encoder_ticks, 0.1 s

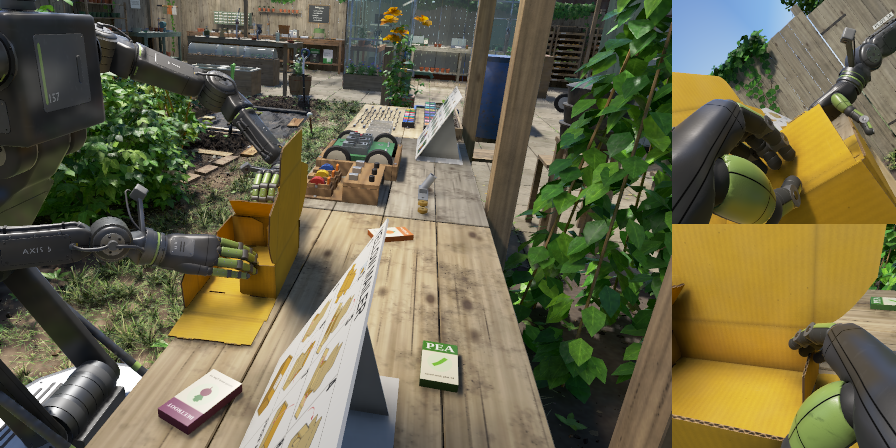R joints 3 42 -30 108 30 -20 53, 464 -136 57, 27 67 -69, 95 -8 29, 96, tips 16 -20 119, 21 113 119, 5 115 121, -13 115 117, -28 111 98. L joints 68 36 -109 61 14 66 51, 482 81 97, 0 -77 -63, 0 63 -77, 16, tips 17 -38 120, 21 -69 126, 4 -70 125, -12 -70 122, -28 -72 109. Torso joints 443. Base. Camera 763 -1017 514, -8 93 -37, 99 11 5
2078,2527,1707,3281,2395,1824,2651,96,16,-20,119,21,113,119,5,115,121,-13,115,117,-28,111,98,2817,2461,812,2743,2209,2802,2629,16,17,-38,120,21,-69,126,4,-70,125,-12,-70,122,-28,-72,109,443,0,0,2048

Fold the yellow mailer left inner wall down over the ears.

2093,2532,1684,3266,2422,1810,2655,96,16,-20,119,21,113,119,-12,102,123,-5,103,121,-28,112,97,2799,2448,818,2716,2210,2819,2620,55,12,2,124,21,-69,125,4,-70,125,-12,-70,122,-28,-72,109,442,0,0,2048
